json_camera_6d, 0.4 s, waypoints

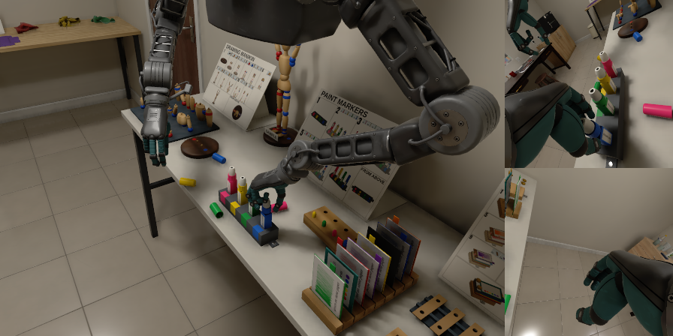R -248 -32 1079, -1 84 55, -5 55 -84, 40, tips 15 19 125, 23 74 125, 6 75 125, -10 40 66. L 40 104 1073, 0 84 55, 92 21 -33, 34, tips 15 -22 124, 24 -71 125, 6 -71 125, -10 -41 61. Base. Camera 1585, 1 -84 -54
{"right": {"position": [-0.248, -0.032, 1.079], "rotation": [0.999, 0.032, -0.039, -0.050, 0.546, -0.836], "gripper": 0.040, "thumb": [0.015, 0.019, 0.125], "index": [0.023, 0.074, 0.125], "middle": [0.006, 0.075, 0.125], "ring": [-0.010, 0.040, 0.066]}, "left": {"position": [0.040, 0.104, 1.073], "rotation": [0.391, -0.503, 0.771, 0.920, 0.212, -0.328], "gripper": 0.034, "thumb": [0.015, -0.022, 0.124], "index": [0.024, -0.071, 0.125], "middle": [0.006, -0.071, 0.125], "ring": [-0.010, -0.041, 0.061]}, "base": [0.000, 0.000, 0.000]}

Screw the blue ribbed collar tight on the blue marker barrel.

{"right": {"position": [-0.248, -0.032, 1.079], "rotation": [0.999, 0.029, -0.042, -0.051, 0.541, -0.840], "gripper": 0.041, "thumb": [0.015, 0.019, 0.125], "index": [0.023, 0.074, 0.125], "middle": [0.006, 0.075, 0.125], "ring": [-0.010, 0.040, 0.066]}, "left": {"position": [0.040, 0.103, 1.073], "rotation": [-0.358, -0.509, 0.783, 0.934, -0.187, 0.306], "gripper": 0.035, "thumb": [0.016, -0.022, 0.124], "index": [0.024, -0.072, 0.125], "middle": [0.006, -0.071, 0.125], "ring": [-0.010, -0.040, 0.066]}, "base": [0.000, 0.000, 0.000]}
